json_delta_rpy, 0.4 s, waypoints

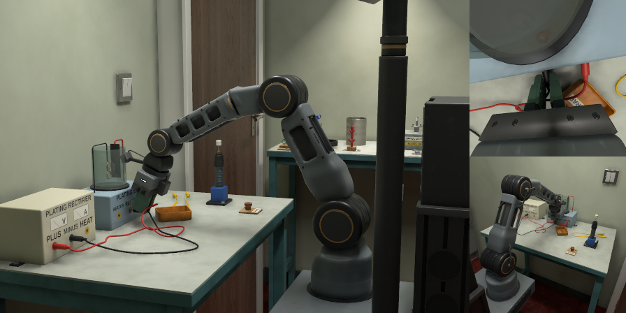R 592 -19 44, 39 1 -92, 1 -100 -1, 11. Base. Camera -190 1320 416, 36 -92 -16, -93 -36 -1

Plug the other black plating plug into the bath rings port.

{"arm": {"position": {"x": 14.2, "y": 1.3, "z": 0.9}, "rotation": {"roll": 0.1, "pitch": -1.2, "yaw": 0.0}, "grip": 0.00}}
